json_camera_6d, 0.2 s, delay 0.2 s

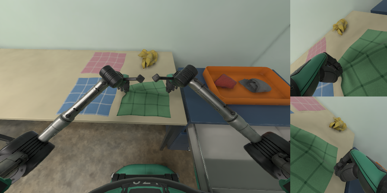R 130 -36 595, 0 61 79, 1 -79 61, 0, tips 14 39 124, 21 48 125, 4 50 125, -13 51 122, -28 53 110. L -103 -34 593, 0 61 80, -1 80 -61, 0, tips 20 -50 121, 21 -60 127, 5 -46 121, -12 -50 122, -28 -51 109. Base. Head 0 45. Camera 1284, 0 -61 -79
{"right": {"position": [0.130, -0.036, 0.595], "rotation": [-1.000, -0.004, 0.008, 0.008, -0.794, 0.608], "gripper": 0.000, "thumb": [0.014, 0.039, 0.124], "index": [0.021, 0.048, 0.125], "middle": [0.004, 0.050, 0.125], "ring": [-0.013, 0.051, 0.122], "little": [-0.028, 0.053, 0.110]}, "left": {"position": [-0.103, -0.034, 0.593], "rotation": [1.000, 0.007, -0.004, -0.008, 0.796, -0.606], "gripper": 0.000, "thumb": [0.020, -0.050, 0.121], "index": [0.021, -0.060, 0.127], "middle": [0.005, -0.046, 0.121], "ring": [-0.012, -0.050, 0.122], "little": [-0.028, -0.051, 0.109]}, "base": [0.000, 0.000, 0.000], "head": [0.001, 0.786]}

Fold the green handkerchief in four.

{"right": {"position": [0.129, -0.036, 0.596], "rotation": [-1.000, -0.004, 0.008, 0.008, -0.794, 0.608], "gripper": 0.011, "thumb": [0.014, 0.032, 0.124], "index": [0.023, 0.062, 0.126], "middle": [0.004, 0.060, 0.125], "ring": [-0.013, 0.060, 0.122], "little": [-0.028, 0.062, 0.110]}, "left": {"position": [-0.103, -0.031, 0.603], "rotation": [1.000, 0.007, -0.004, -0.008, 0.796, -0.605], "gripper": 0.000, "thumb": [0.022, -0.080, 0.100], "index": [0.019, -0.031, 0.113], "middle": [0.005, -0.043, 0.119], "ring": [-0.012, -0.050, 0.122], "little": [-0.028, -0.051, 0.109]}, "base": [0.000, 0.000, 0.000], "head": [0.002, 0.786]}
